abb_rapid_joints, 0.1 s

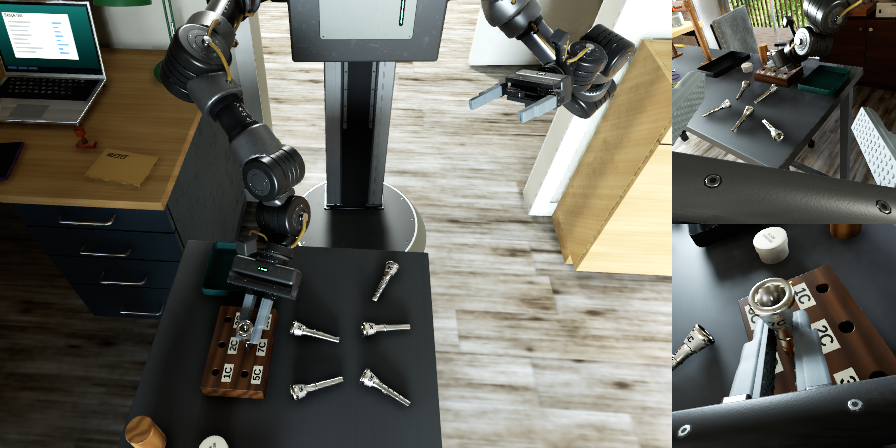R joints 94 12 -124 66 -41 -44 -21, 815 -216 66, 85 -25 -46, -29 -96 0, 14. L joints 20 46 12 136 -58 5 -118, 469 223 257, 53 -84 -7, -80 -47 -37, 110. Torso joints 691. Camera 1190 -75 789, -65 0 -76, 0 100 0
T_ROB_R: MoveAbsJ [93.7,11.8,-124.1,66.2,-40.6,-44.0,-21.0], vmax, fine, tool0;
T_ROB_R: g_MoveTo 14.0;
T_ROB_L: MoveAbsJ [20.2,46.5,11.8,135.9,-57.8,4.9,-118.4], vmax, fine, tool0;
T_ROB_L: g_MoveTo 110.0;
Set_torso [691.3];

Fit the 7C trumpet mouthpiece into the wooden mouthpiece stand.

T_ROB_R: MoveAbsJ [93.3,11.7,-124.4,65.9,-40.0,-44.1,-21.2], vmax, fine, tool0;
T_ROB_R: g_MoveTo 0.0;
T_ROB_L: MoveAbsJ [20.1,46.5,11.9,135.9,-57.8,4.9,-118.4], vmax, fine, tool0;
